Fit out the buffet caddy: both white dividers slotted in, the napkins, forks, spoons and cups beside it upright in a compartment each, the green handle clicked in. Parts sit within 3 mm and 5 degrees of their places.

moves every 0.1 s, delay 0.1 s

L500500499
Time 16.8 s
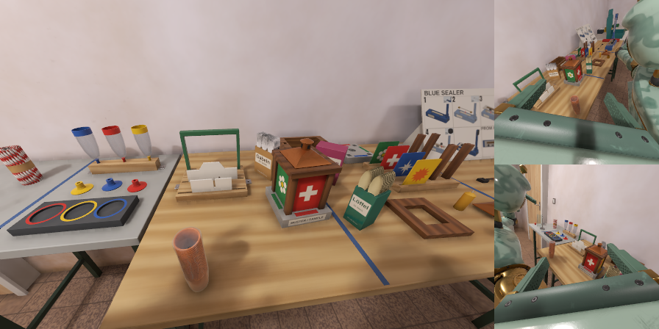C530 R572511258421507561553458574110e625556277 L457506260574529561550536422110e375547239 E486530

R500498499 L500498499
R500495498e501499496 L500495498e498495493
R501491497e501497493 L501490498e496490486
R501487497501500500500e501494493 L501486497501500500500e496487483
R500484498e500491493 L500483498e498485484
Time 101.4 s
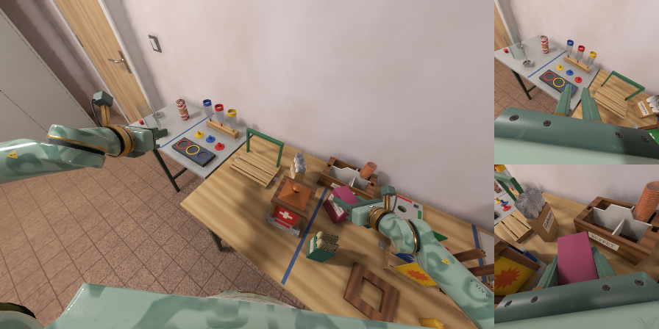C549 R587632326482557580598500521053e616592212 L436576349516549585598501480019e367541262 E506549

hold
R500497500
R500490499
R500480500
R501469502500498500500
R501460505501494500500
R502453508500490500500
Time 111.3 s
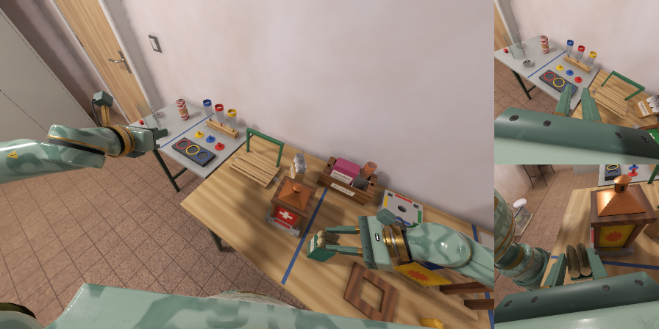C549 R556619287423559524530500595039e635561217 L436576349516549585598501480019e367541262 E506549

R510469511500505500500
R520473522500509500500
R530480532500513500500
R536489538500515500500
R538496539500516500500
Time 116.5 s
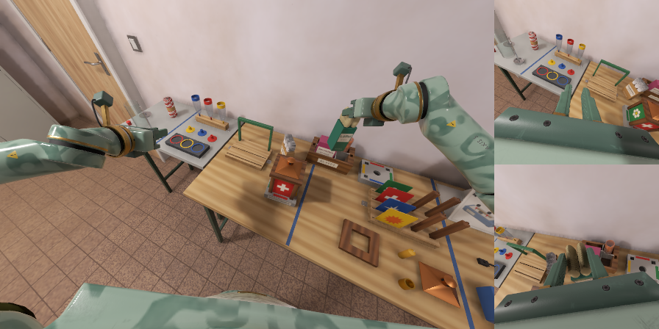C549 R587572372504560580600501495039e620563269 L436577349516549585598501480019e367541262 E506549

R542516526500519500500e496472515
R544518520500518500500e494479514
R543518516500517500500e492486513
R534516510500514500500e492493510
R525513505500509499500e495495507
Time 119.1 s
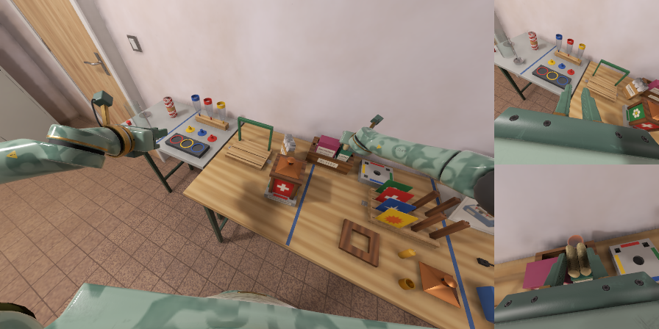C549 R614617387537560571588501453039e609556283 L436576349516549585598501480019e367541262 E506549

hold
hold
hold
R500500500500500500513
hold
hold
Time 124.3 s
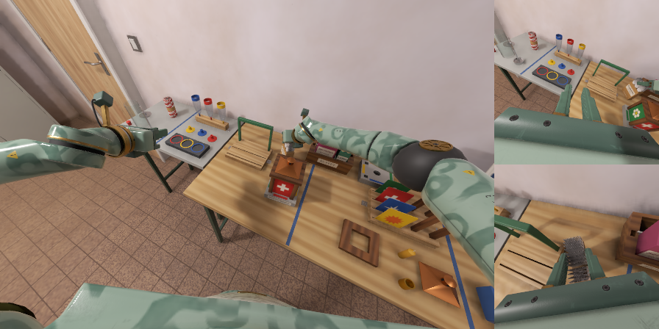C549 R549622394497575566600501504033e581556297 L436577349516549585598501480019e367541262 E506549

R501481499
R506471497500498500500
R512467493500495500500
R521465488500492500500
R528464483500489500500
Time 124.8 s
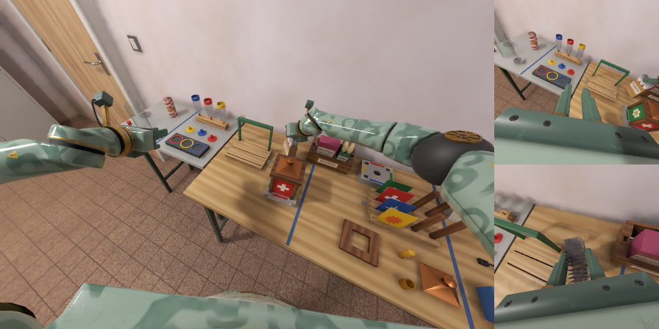C549 R551612393495575566600500508033e588549296 L436577349517549585598501480019e367541262 E506549

R532464481499487501500
R533463481499487501500
R532464482500487500500
R532464482500487500500
R532464481500487500500
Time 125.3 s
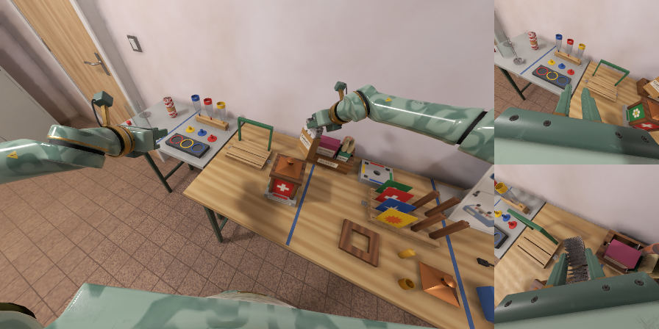C549 R566593384481575563596501529033e609539286 L436577349517549585598501480019e367541262 E506549

R532464481500487500500
R530465482500488500500
R527469484499489500500
R521476488499492500500
R515483491500494500500
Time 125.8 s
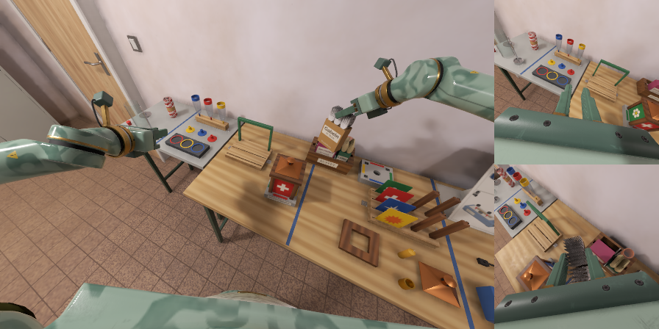C549 R582575375467575557587500549033e621533274 L436577349516549585598501480019e367541262 E506549

R507491495
R503497498
hold
hold
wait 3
B501498504
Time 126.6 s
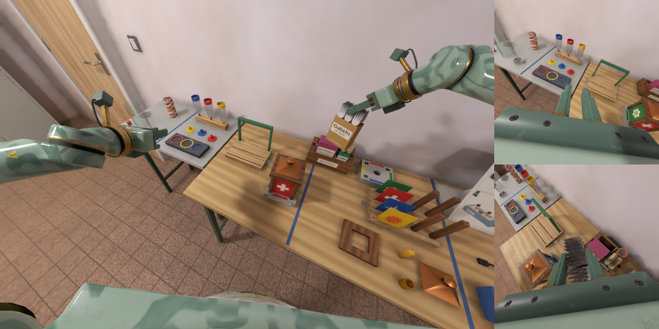C549 R586571372465575555584500554033e623532272 L436577349516549585598501480019e367541262 E506549

B505493515
B511487532
B517480548
B521475560
B523472567
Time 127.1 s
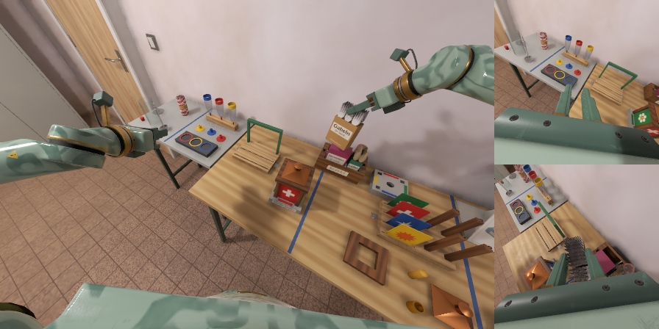C549 R586571372465575555584500554033e622532268 L436577349516549585598501480019e366541265 E506549

B525471570
B524472569
B522474564
B518478553
B514484539
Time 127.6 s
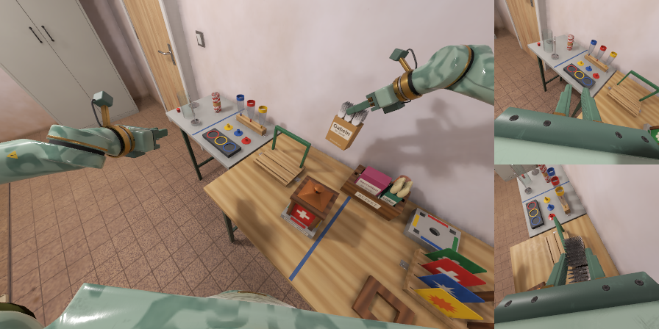C549 R586571372464576555584501554033e622532268 L436577349516549585598501480019e366541264 E506549

B508491522
hold
hold
hold
hold
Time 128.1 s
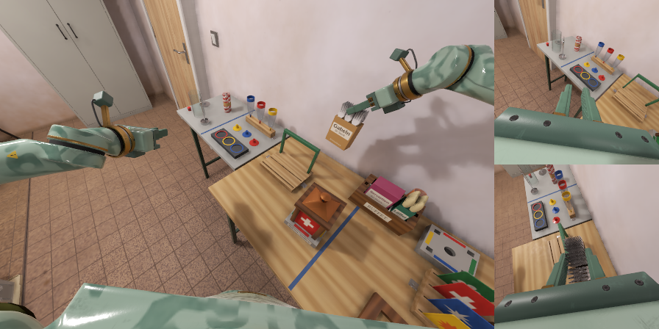C549 R586571372465575555584500554033e623532272 L436577349516549585598501480019e367541263 E506549

hold
hold
hold
R508499494
R517499489500499500500
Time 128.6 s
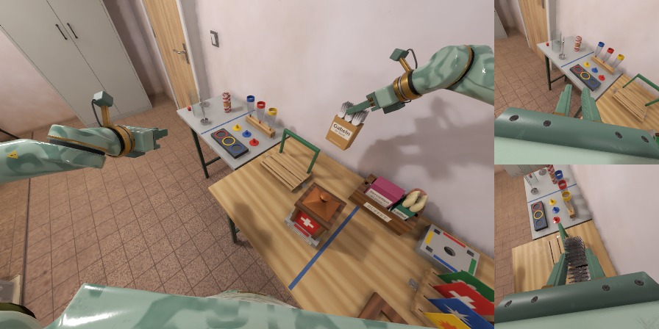C549 R586571372465575555584500554033e623532272 L436577349516549585598501480019e367541262 E506549

R528499482500498500500
R536499477500497500500
R542499474500497501500
R544500473500497501500
R544501473500497500500
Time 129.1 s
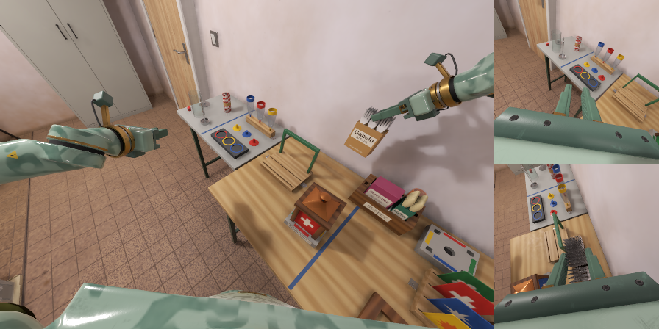C549 R604571362462575554582501557033e629533261 L436577349516549585598501480019e367541262 E506549

R544501473500497500500
R544502473500497500500
R544506473500497500500
R540510475500497500500
R535512478500498500500
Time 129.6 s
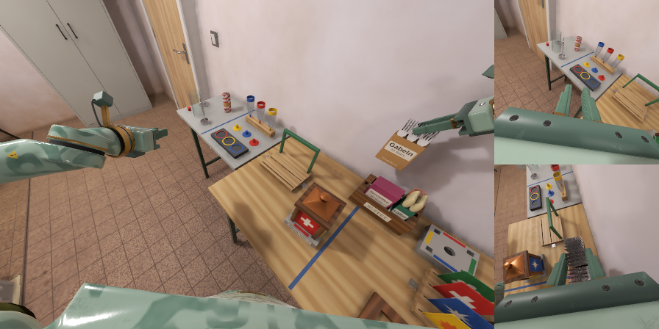C549 R627573348459575552579500561033e635536249 L436577349516549585598501480019e367541262 E506549

R526511484500498500500
R518509489
R509504495
R502501498
hold
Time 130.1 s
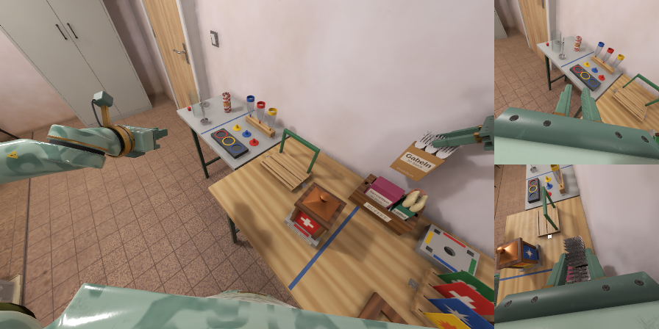C549 R637577342457574551577500563033e636537245 L436577349516549585598501480019e367541262 E506549

hold
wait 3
R501508499
R501518499
R501527500
R500531500
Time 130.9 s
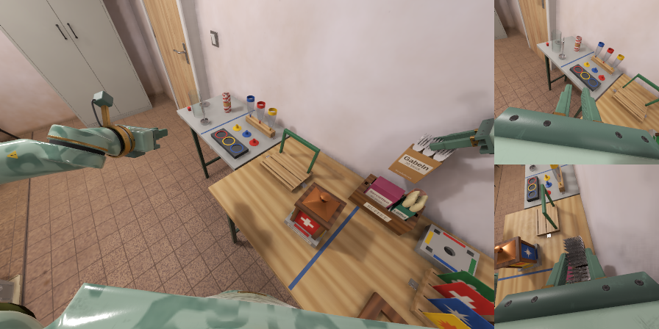C549 R638581341458574551577500563033e636539245 L436577349516549585598501480019e367541262 E506549

R499534499
R499534499
R500532499
R501530499e498507507
R500528499
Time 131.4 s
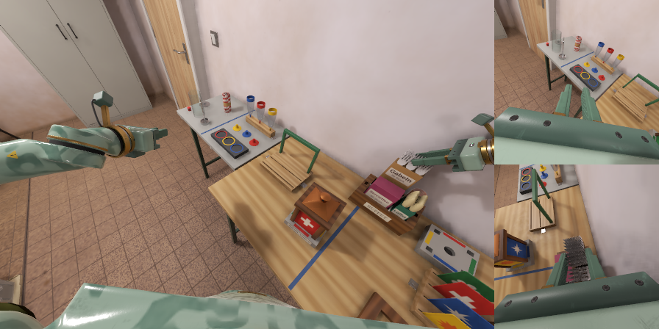C549 R637599342457574552578501563033e635544247 L436577349516549585598501480019e367541262 E506549

R500526500
R500526499
R500524499
R500520500
R500516500
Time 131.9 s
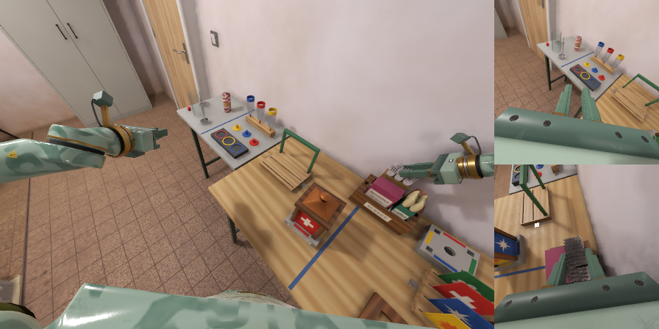C549 R637613342458574552578500563033e634549250 L436576349516549585598501480019e367541262 E506549

R500512500
R500508499
R500504499
hold
hold
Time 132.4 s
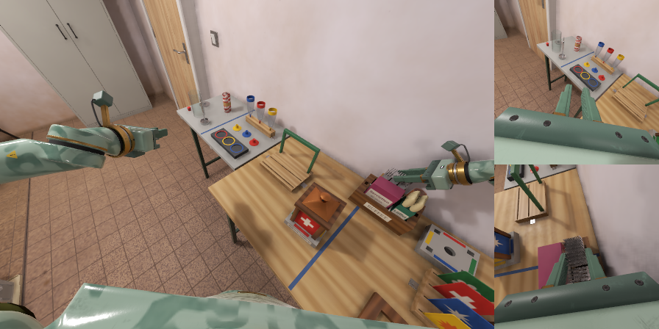C549 R638619342458574552578500563033e632552252 L436576349516549585598501480019e367541262 E506549

R500499500500500500513
hold
hold
hold
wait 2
R500490500
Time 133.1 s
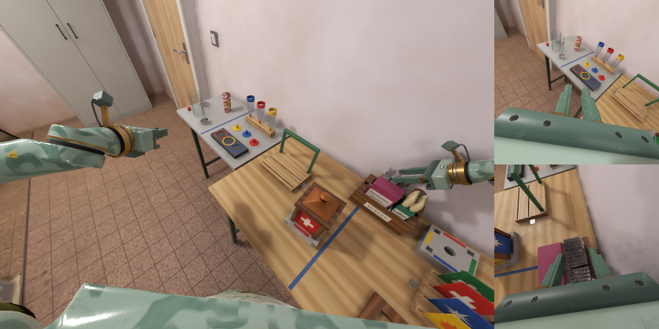C549 R638619342458574552578500563046e632552252 L436576349516549585598501480019e367541262 E506549

R498480501
R490472505501500500500
R480470511501500501500
R468472517502500501500
R460477522502500502500
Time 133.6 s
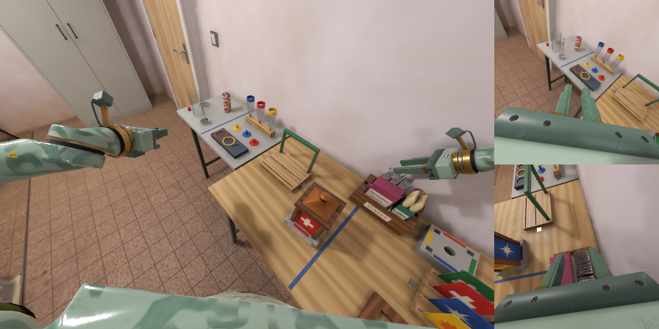C549 R632608345457574552578500563046e634547250 L436576349516549586598501480019e367541263 E506549

R455484525502500502500
R453490525502499502500
R452494525503499502500e492498519
R453496526503500502500
R453497526
